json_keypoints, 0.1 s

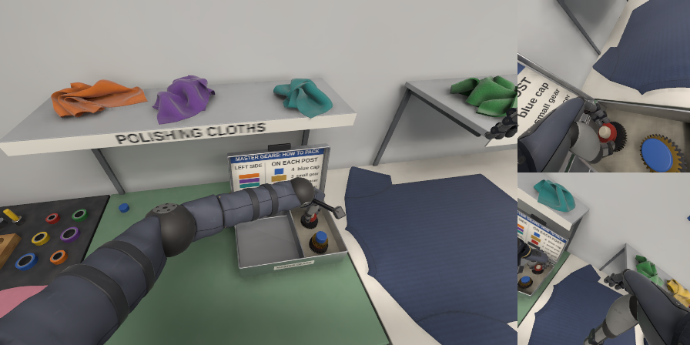R 428 -435 448, 0 0 -100, 100 0 0, 96, tips 15 -12 123, 21 106 124, 4 106 125, -13 107 122, -28 104 102. L 588 -175 64, 0 0 -100, -81 59 0, 30, tips 14 -23 125, 24 -68 125, 7 -69 125, -10 -43 56, -22 -42 51. Head 0 43. Camera 133 0 678, 73 0 -68, 0 -100 0
{"right": {"points": [428.5, -435.5, 568.1, 370.4, -435.4, 448.1, 486.4, -435.5, 448.0], "thumb": [14.9, -12.0, 123.1], "index": [21.1, 105.6, 124.2], "middle": [3.9, 106.3, 125.3], "ring": [-12.5, 106.7, 121.6], "little": [-28.2, 104.4, 102.2]}, "left": {"points": [588.2, -175.4, 184.1, 567.9, -160.7, 64.1, 608.6, -190.2, 64.1], "thumb": [14.4, -23.0, 124.5], "index": [23.5, -67.7, 125.5], "middle": [6.7, -68.6, 124.8], "ring": [-10.3, -43.0, 56.1], "little": [-22.2, -41.6, 50.5]}, "head": [0.000, 0.750]}

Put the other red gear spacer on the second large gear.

{"right": {"points": [428.2, -435.5, 568.2, 370.2, -435.3, 448.2, 486.2, -435.4, 448.2]}, "left": {"points": [587.3, -175.6, 176.9, 573.0, -165.3, 56.9, 601.7, -186.1, 56.9], "thumb": [15.9, -38.1, 121.3], "index": [22.7, -59.4, 123.4], "middle": [6.6, -60.6, 122.1], "ring": [-10.4, -43.2, 56.1], "little": [-21.9, -41.6, 50.4]}}
